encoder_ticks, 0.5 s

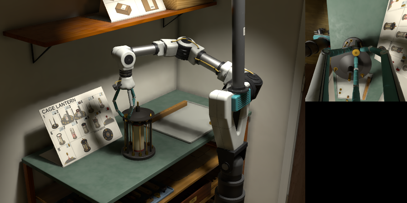R joints 114 4 -96 73 -70 91 -85, 509 148 233, 0 0 -100, 90 -45 0, 30, tips 0 -22 200, 19 11 199, -18 11 199. Torso joints 299. Base. Camera -777 1592 1108, 57 -73 -38, -79 -61 0
3340,2090,951,2882,1247,3081,1082,30,0,-22,200,19,11,199,-18,11,199,299,0,0,2048

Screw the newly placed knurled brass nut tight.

3295,2090,1014,2878,1190,3125,253,31,0,-22,200,19,11,199,-19,11,199,300,0,0,2048
